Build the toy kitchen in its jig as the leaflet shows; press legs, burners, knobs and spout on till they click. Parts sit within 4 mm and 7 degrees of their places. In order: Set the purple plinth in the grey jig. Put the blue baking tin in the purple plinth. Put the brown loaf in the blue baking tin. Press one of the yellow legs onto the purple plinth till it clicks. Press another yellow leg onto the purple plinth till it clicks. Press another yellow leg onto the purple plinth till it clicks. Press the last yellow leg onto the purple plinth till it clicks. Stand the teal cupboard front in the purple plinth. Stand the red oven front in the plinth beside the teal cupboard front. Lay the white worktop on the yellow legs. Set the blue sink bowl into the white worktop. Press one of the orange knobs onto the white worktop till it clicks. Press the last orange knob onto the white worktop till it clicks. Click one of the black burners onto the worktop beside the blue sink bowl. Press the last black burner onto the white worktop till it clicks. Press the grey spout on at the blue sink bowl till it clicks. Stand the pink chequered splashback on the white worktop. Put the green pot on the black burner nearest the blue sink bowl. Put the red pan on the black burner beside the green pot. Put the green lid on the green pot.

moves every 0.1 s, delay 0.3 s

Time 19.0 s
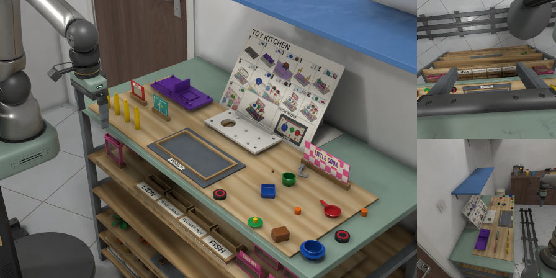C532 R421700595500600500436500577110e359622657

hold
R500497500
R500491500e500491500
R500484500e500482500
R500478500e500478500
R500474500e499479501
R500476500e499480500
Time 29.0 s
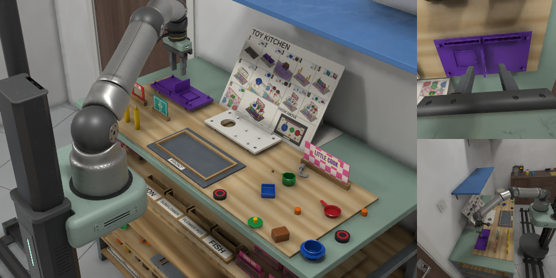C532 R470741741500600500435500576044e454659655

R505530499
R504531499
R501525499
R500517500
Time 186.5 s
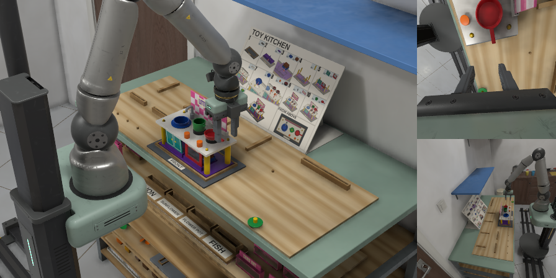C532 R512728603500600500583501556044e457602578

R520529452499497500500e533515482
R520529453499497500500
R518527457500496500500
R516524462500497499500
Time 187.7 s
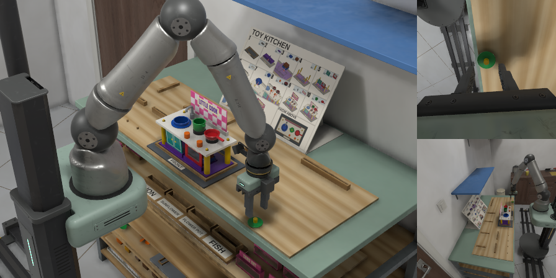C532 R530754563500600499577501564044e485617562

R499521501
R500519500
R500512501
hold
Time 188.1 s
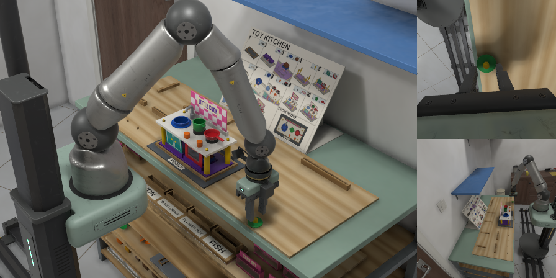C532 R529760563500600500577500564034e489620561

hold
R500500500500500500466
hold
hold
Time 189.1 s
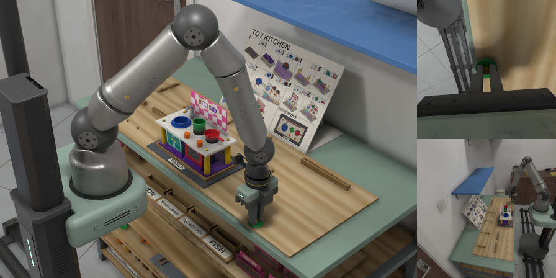C532 R529763563500600500577500564010e491622561

R485467532
R480466542
R477467547
R476467548e462480517
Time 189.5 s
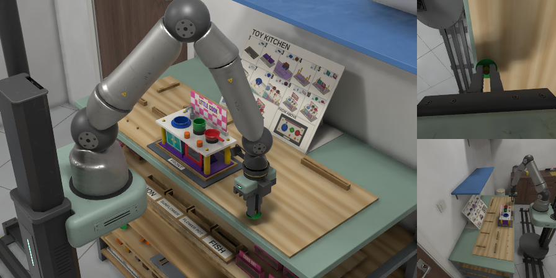C532 R527755567500600500577500564010e485617564

R476467549e463483513
R475469549
R475471550
R475475552
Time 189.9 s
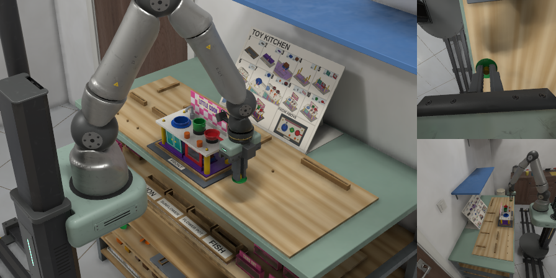C532 R517740587500600500577500564010e468606574

R474481554
R473487555
R473491555
R475496550
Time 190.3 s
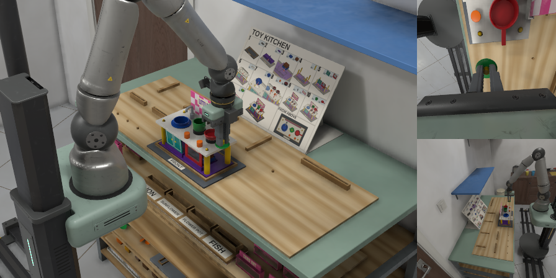C532 R505726612500600500577500564010e452601580

R480500542
R487506528
R493512515
R497509506
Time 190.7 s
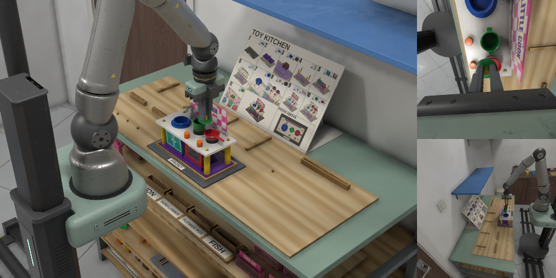C532 R493723635500600500577500564010e451602587

R499503501
hold
hold
R501504500
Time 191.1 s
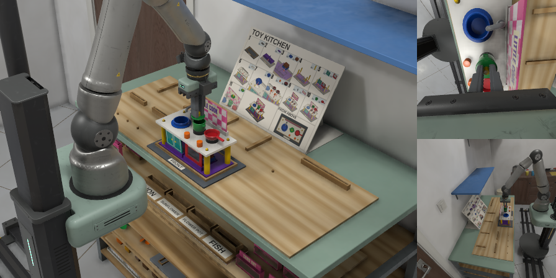C532 R490726641500600500577500564010e453603590

R501508500
R501509500
R500508500
R500506499
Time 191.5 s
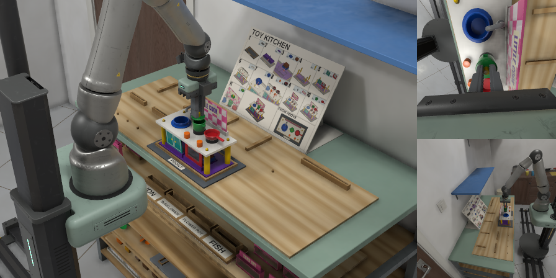C532 R490727641500600500577500564010e454603590

hold
hold
R500498499
R500491500500500500500
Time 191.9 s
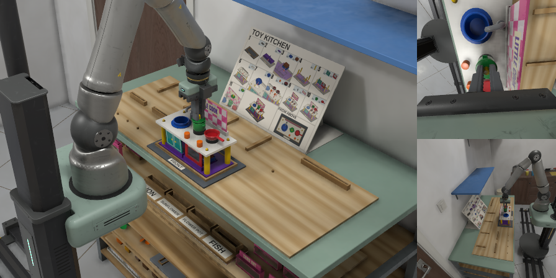C532 R490729642500600501577500564010e455604591

R500492501
hold
hold
hold
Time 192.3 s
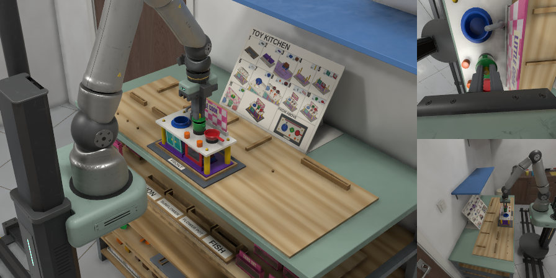C532 R490727642500600501577499564010e453603590

R501502498
R502506497499500500500
R501508497
R500508499
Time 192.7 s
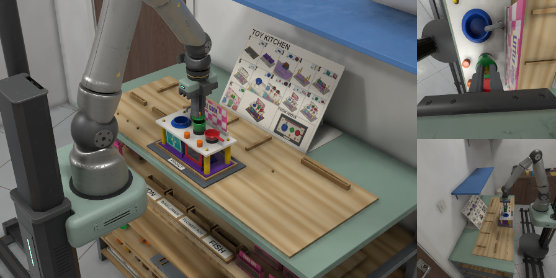C532 R490727642500600501577500564010e453603590

R499505500
hold
R500500500
hold
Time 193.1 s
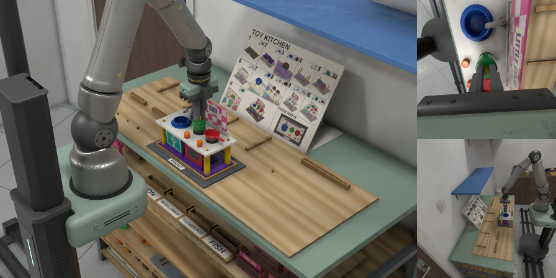C532 R491730640500600500577500564010e456604591

R500500500500500500514
R500500500
hold
hold
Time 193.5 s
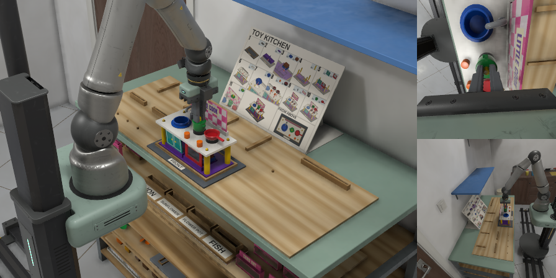C532 R491730641500600500577500564012e456604591

R500498500
R500490500
R500480500500499500500
R500467499500495500500
R500461497500489500540
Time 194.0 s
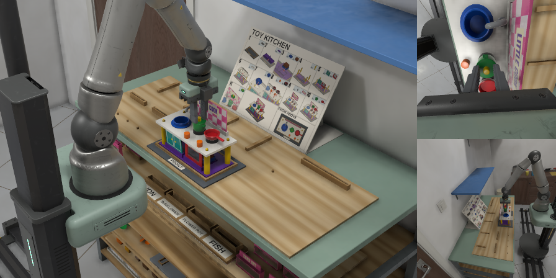C532 R491729641500600500577500564024e454603590

R497473492500474500540
R496491487500458500540
R496502485500449501521
R495507484500447500500
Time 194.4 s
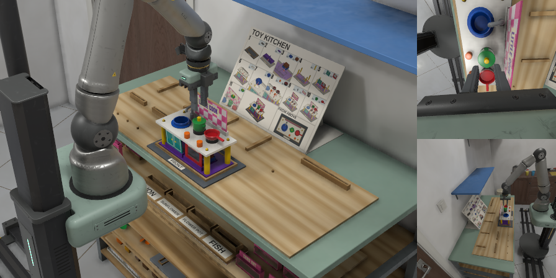C532 R491715639500600500567499574057e445600583

R495511484500447500500
R495513484499448500500
R496521487499454500500
R497529490500464500500e520504502
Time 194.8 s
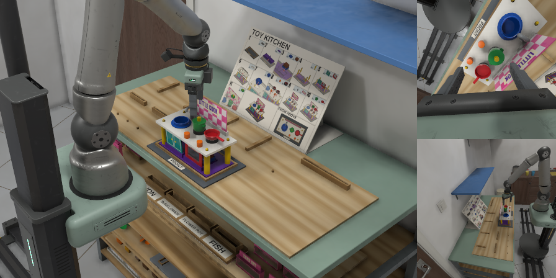C532 R488716633500600501496499600085e443599581

R498529494500480500500
R499523497500493500500
R499512500
hold
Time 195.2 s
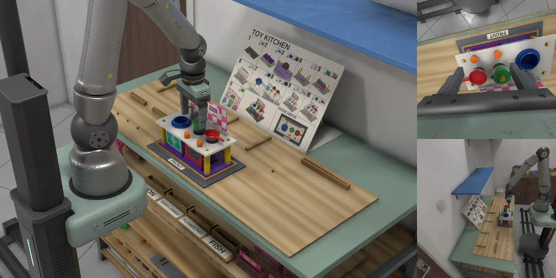C532 R487727627499600500438500579085e450600582

hold
R500500500500500500500
R500502500
R500508500
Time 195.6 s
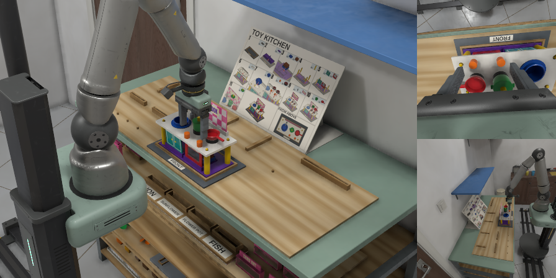C532 R487731627500600500436500577085e452601583

R500514501
R500517501
R500516501
R500509501
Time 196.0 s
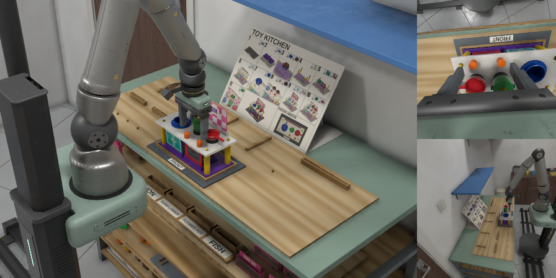C532 R487733627499600500436500577085e455602584

R500502500
hold
R500500500500500499460
R500500500500500499460
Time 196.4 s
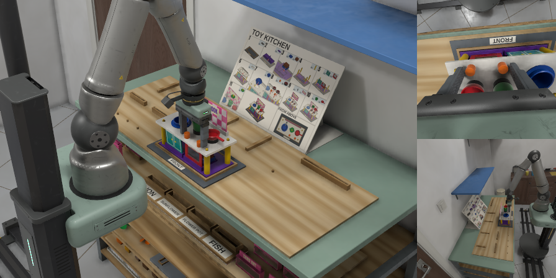C532 R487739627499600500436500577085e459604587

R500500500500500500460
R500500500500500500460
R500500500500500500460
R500500500500500500460
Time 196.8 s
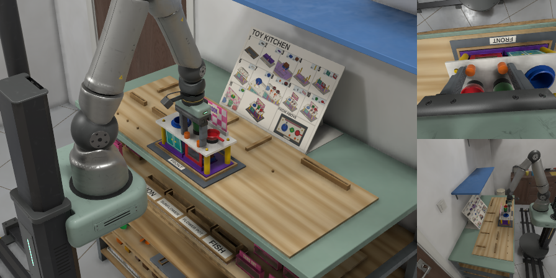C532 R487739627500600500436500577077e459604587

hold
hold
hold
hold
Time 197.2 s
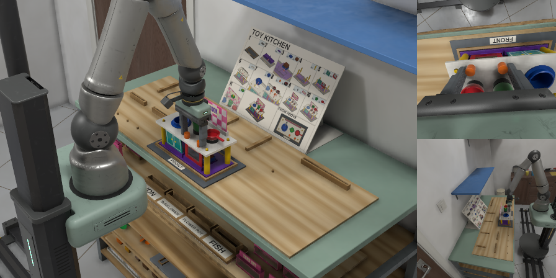C532 R487739627500600500436500577076e459604587

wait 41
R500500500500501500500
R500500500500502500500
R499500500500502500500
R499500500500503500500
hold
R499500500500503500500
hold
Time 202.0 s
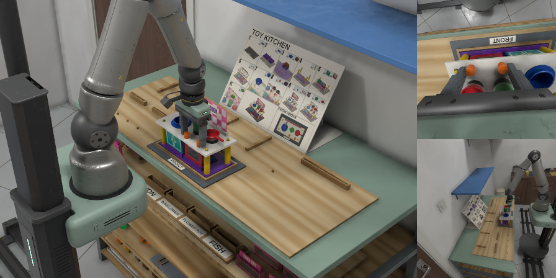C532 R486739627500600500437500578076e458604587

hold
hold
hold
hold
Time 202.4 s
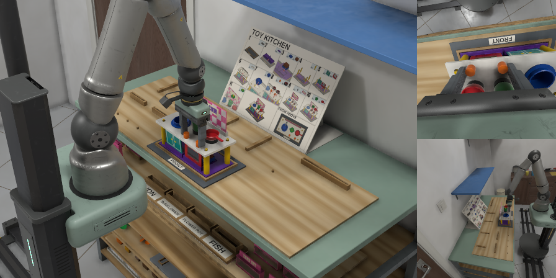C532 R486739627500600500439500579076e458604587

hold
hold
hold
hold
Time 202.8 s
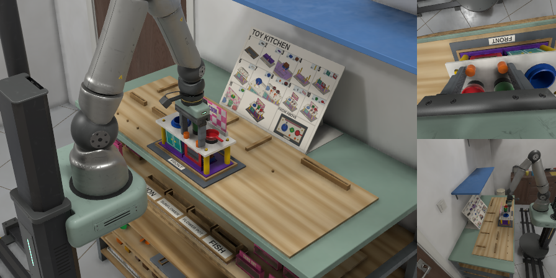C532 R486739627500600500439500580076e458604587

hold
hold
hold
hold
hold
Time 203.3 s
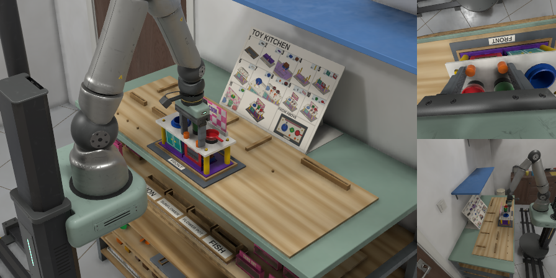C532 R486739627500600500439500580076e458604587

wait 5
R500499501500501500500
R500499501500502500500
hold
R500500500501502500500
hold
hold
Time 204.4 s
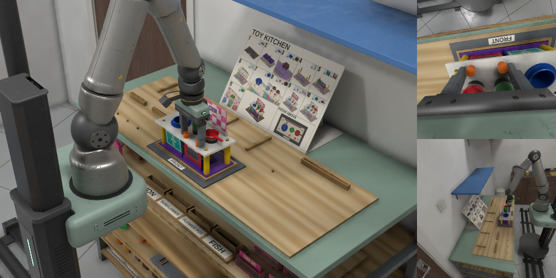C532 R486739627500600500440500580076e458604587

hold
hold
hold
hold
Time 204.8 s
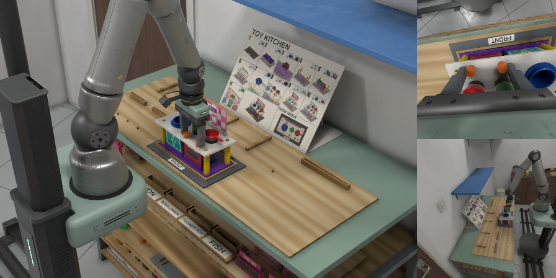C532 R486739627500600500441500581076e458604587

hold
hold
hold
hold
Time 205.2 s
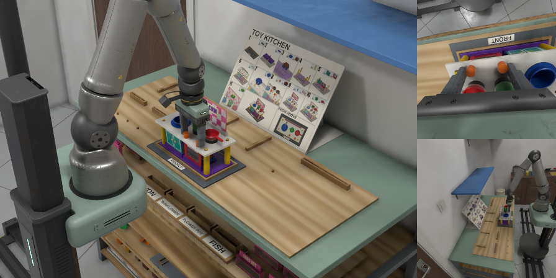C532 R486739627500600500441500581076e458604587

hold
hold
hold
hold
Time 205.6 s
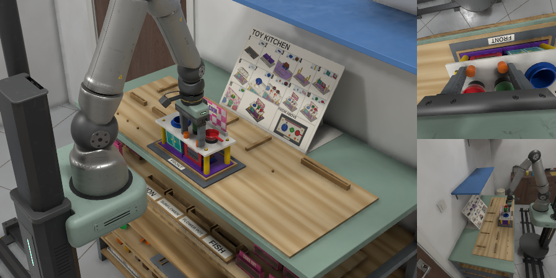C532 R486739627500600500442500581076e458604587

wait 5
R499500500500502501500
R499500501500504501500
R499500501500505501500
R499500500500506500500
hold
hold
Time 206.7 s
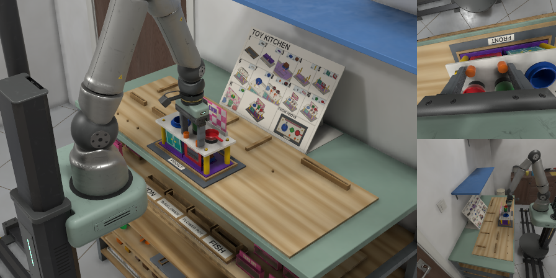C532 R486739627500600500443500582076e458604587

hold
hold
hold
hold
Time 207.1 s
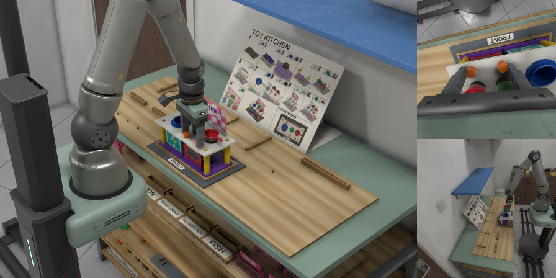C532 R486739627500600500447500585076e458604587

hold
hold
hold
hold
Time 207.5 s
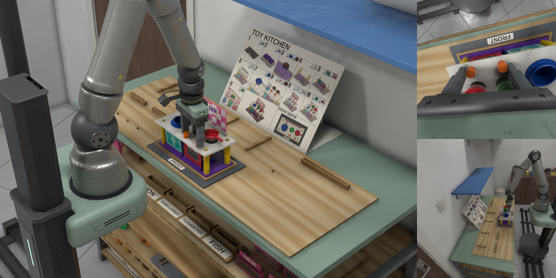C532 R486739627500600500447500585076e458604587

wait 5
R500500501501501501510
R500500501501500501508
R500499500500495500500
R501500500500489500500
R501500500500486500500
R501500500500485500500
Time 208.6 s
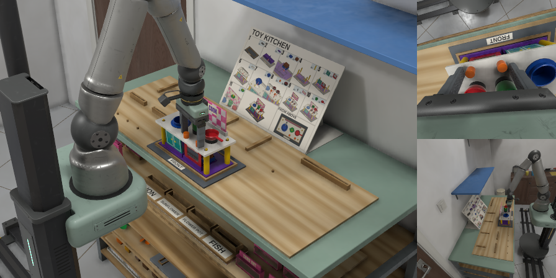C532 R486739628500600500445500583084e458604587

R500500500500485500500
R500500500500487500500
R500500500500493500500
R500500500500498500500
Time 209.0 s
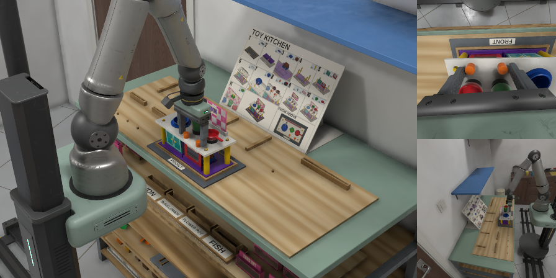C532 R486739628500600500429500571084e459604586

hold
R500500500500500500460
R500500500500500500460
R500500500500500500460
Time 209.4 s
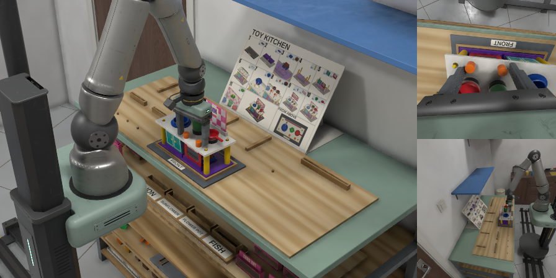C532 R486739628499600500423500563084e459604586

R500500500500500500460
R500500500500500500460
hold
hold
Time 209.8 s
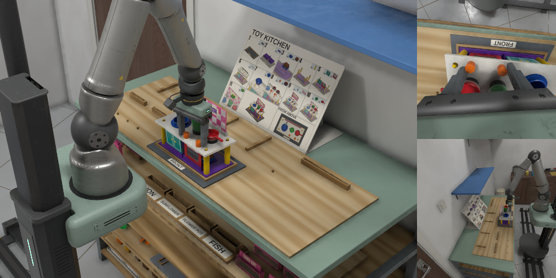C532 R486739628499600500423500563075e459604586

R500500500500501500500
hold
hold
hold
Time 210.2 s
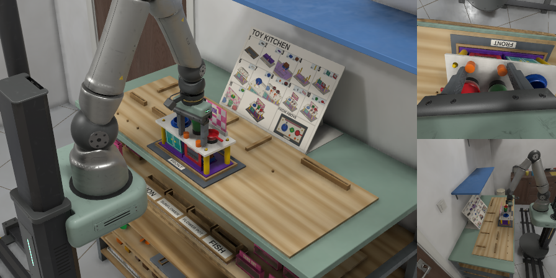C532 R486739628499600500422500563075e459604586

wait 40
R500500500500504500500
R500500500500507500500
R500500500500509500500
R499500500500509500500
R499500500500508500500
R499500500500507500500
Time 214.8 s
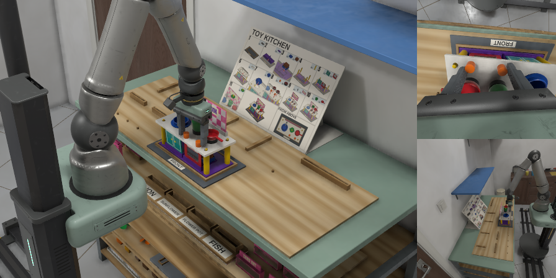C532 R486739628499600500424500565076e459604586

hold
hold
hold
hold
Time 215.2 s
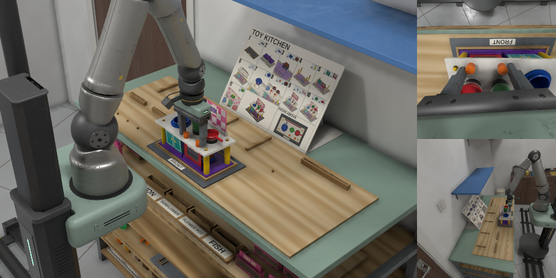C532 R486739628500600500431500572076e458604587

hold
hold
hold
hold
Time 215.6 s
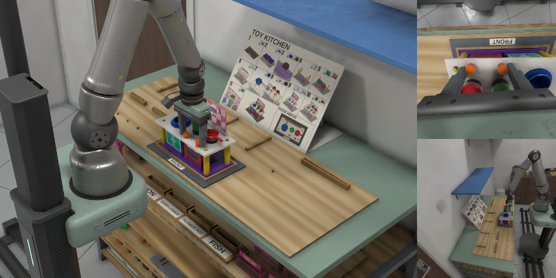C532 R486739628500600500431500573076e458604587

hold
hold
hold
hold
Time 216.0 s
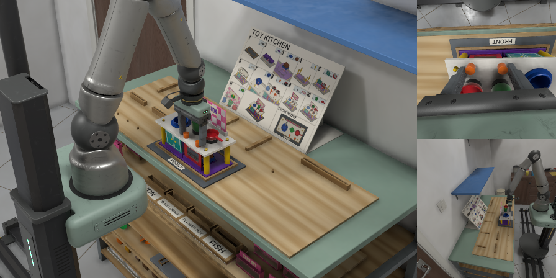C532 R486739628500600500432500573076e458604587

hold
hold
hold
hold
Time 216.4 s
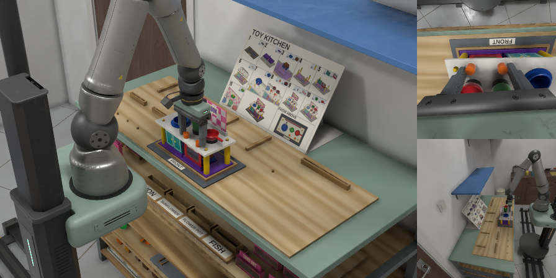C532 R486739628500600500432500573076e458604587

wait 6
R500500500500501500510
R500499500
R500493500
R500485500
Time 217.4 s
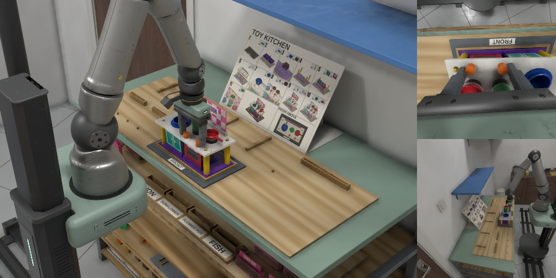C532 R486739628500600500432500573078e458604587

R500476500
R499468502
R496460506500501500500
R493456511500502500500
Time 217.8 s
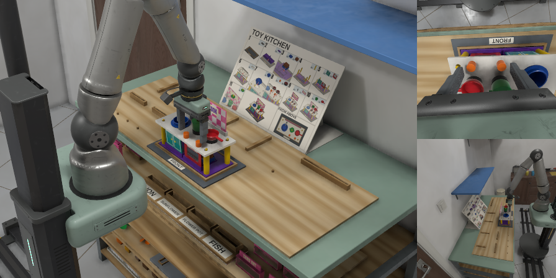C532 R486732628500600500433500574086e453602583

R492458514500503500500
R492463513500503501500
R494473510
R496483507500501500500
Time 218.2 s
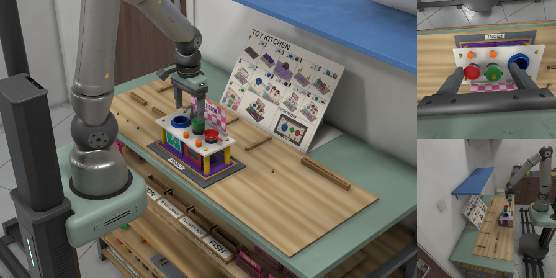C532 R483714632500600500435500576086e437598578

R498492504
hold
R501500500
hold
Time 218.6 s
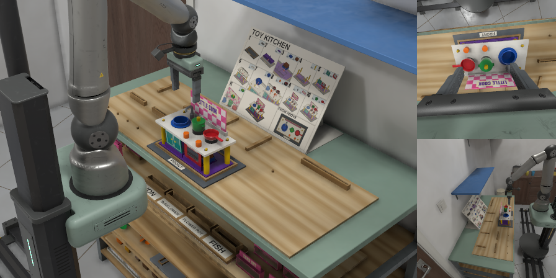C532 R481705635500600500436500577086e432597576

hold
hold
hold
hold
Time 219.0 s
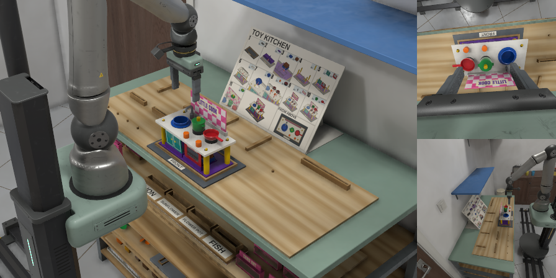C532 R481705635500600500436500577086e432597576

hold
hold
hold
hold
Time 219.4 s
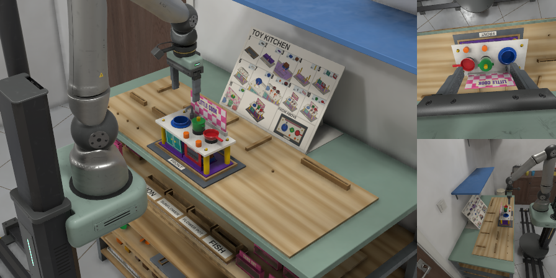C532 R481705635500600500436500577086e432597576

hold
hold
hold
hold
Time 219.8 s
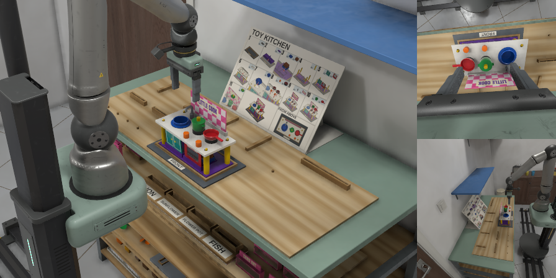C532 R481705635500600500436500577086e432597576

done
